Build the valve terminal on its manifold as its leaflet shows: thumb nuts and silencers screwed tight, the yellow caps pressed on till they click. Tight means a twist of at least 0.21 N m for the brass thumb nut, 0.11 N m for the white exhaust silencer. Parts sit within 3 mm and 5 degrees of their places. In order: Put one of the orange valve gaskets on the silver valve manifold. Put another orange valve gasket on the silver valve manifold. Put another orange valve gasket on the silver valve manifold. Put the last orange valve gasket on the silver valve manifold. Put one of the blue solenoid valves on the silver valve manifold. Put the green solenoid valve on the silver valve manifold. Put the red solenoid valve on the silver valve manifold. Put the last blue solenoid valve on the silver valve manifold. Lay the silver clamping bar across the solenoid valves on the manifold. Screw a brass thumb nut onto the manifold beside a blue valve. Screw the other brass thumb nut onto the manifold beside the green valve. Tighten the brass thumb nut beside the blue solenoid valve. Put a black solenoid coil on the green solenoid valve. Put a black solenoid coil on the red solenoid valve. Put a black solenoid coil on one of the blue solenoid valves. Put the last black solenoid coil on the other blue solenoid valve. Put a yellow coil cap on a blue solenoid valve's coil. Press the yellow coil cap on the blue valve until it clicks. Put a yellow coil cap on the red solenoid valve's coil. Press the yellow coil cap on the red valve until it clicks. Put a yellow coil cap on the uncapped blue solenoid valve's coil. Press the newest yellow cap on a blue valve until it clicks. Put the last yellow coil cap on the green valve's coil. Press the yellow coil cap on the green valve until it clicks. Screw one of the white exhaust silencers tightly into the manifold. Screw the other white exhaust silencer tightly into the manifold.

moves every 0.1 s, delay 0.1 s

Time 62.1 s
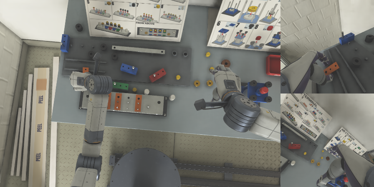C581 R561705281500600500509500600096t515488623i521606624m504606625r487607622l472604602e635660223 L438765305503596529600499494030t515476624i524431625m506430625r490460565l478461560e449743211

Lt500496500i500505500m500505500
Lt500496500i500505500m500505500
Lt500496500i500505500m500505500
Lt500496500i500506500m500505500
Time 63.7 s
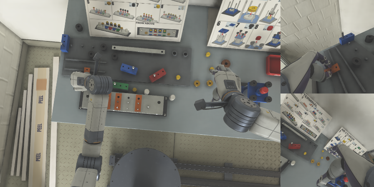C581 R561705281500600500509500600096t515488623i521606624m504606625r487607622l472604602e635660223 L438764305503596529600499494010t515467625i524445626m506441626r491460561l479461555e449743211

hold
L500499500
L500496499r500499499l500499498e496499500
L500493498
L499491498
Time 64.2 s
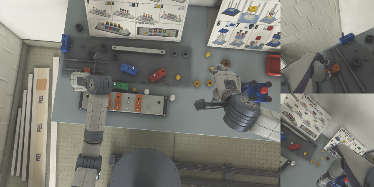C581 R561705281500600500509500600096t515488623i521606624m504606625r487607622l472604602e635660223 L438764305503596529600499494010t514467625i524445626m506440626r490459558l478459553e449743211

L499492498r500499499
hold
hold
L500500500
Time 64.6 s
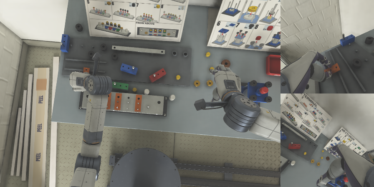C581 R561705281500600500509500600096t515488623i521606624m504606625r487607622l472604602e635660223 L437761304503596529600499494010t514467625i524445626m506440626r490458557l478459552e448743211

hold
L500498500
L501491500
L502482499500503501500
L507472496499511504500
L512466493498522507500
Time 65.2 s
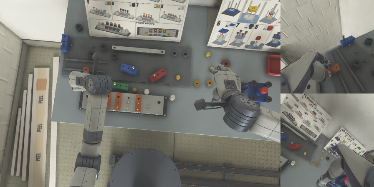C581 R561705281500600500509500600096t515488623i521606624m504606625r487607622l472604602e635660223 L438758304503596529600499493010t514467625i524445626m506440626r490458557l478459552e448743212

L517472490498530509500e475500491
L520482489497535510500e469501485
L521492488497537510500e467500482
L521496488496538509500e467498481
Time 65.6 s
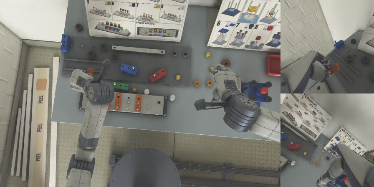C581 R561705281500600500509500600096t515488623i521606624m504606625r487607622l472604602e635660223 L443748301501597525591509459010t514467625i524445626m506440626r490458557l478459552e440743209

L521498488496538508500e466495483
L521499487496538508500e466493486
L521498487497538508500e465490489
L522498488497538507500e465488492
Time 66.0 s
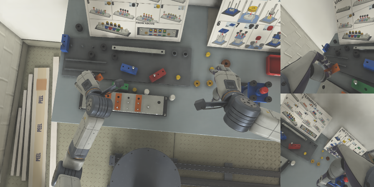C581 R561705281500600500509500600096t515488623i521606624m504606625r487607622l472604602e635660223 L452747296501598519558515420010t514467625i524445626m506440626r490458557l478459552e427741203

L521498489496538506500e465484496
L521499489496538506500e466483500
L521498488496538505500e467481504
L521498488496538505500
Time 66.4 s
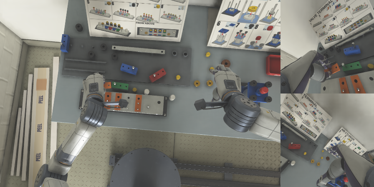C581 R561705281500600500509500600096t515488623i521606624m504606625r487607622l472604602e635660223 L460746291499599514510514402010t514467625i524445626m506440626r490458557l478459552e414736201

L521498489496538504500
L521498489496538504500
L521498489495539503500
L520498489495538503500
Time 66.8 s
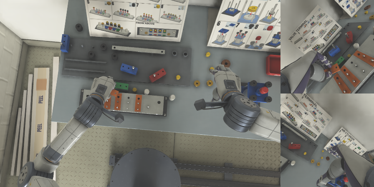C581 R561705281500600500509500600096t515488623i521606624m504606625r487607622l472604602e635660223 L468746286498600510460508409010t514467625i524445626m506440626r490458557l478459552e404728205

L520498489495538502500
L521498489495539501500
L522498489495539501500
L521500489495538501500
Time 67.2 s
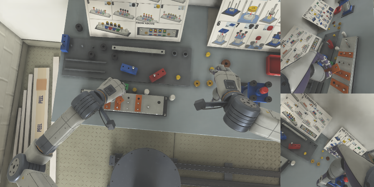C581 R561705281500600500509500600096t515488623i521606624m504606625r487607622l472604602e635660223 L476745281498600504420501440010t514467625i524445626m506440626r490458557l478459552e399721213

L521504489495538501500
L520509490495536500500e520502524
L515514493496527499500
L510516495497516499500
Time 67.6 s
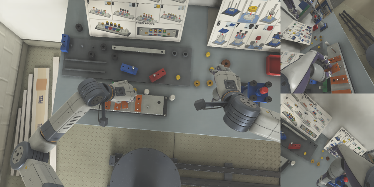C581 R561705281500600500509500600096t515488623i521606624m504606625r487607622l472604602e635660223 L484746277497600499401497486010t514467625i524445626m506440626r490458557l478459552e404719223

L503512498499506500500
hold
L499501500500500500500
hold
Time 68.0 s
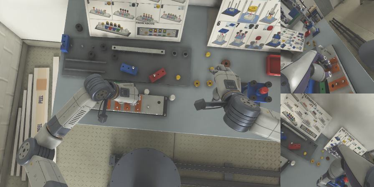C581 R561705281500600500509500600096t515488623i521606624m504606625r487607622l472604602e635660223 L487751275497600497400497501010t514467625i524445626m506440626r490458557l478459552e407720225

hold
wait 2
L500501500
L501502501500500499500
L501504501
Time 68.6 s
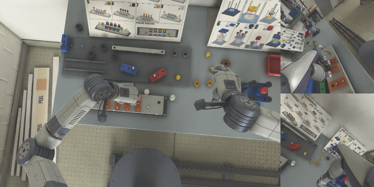C581 R561705281500600500509500600096t515488623i521606624m504606625r487607622l472604602e635660223 L486751275497600497400497500010t514467625i524445626m506440626r490458557l478459552e407720225

L501504501
L500505500
L500505500501499500500
L500505500502499500500
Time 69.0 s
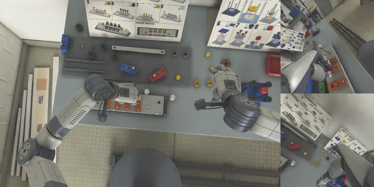C581 R561705281500600500509500600096t515488623i521606624m504606625r487607622l472604602e635660223 L487753275498600497400498501010t514467625i524445626m506440626r490458557l478459552e407721224

L500505499503500499500
L500506499
L500507500502500500500
L500506500
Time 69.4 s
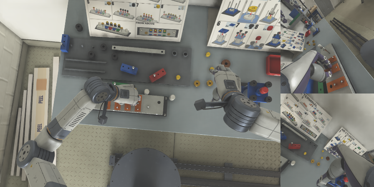C581 R561705281500600500509500600096t515488623i521606624m504606625r487607622l472604602e635660223 L487755275499600500400499500010t514467625i524445626m506440626r490458557l478459552e407722223

L500506500
L500506500
L500506500
L500504500
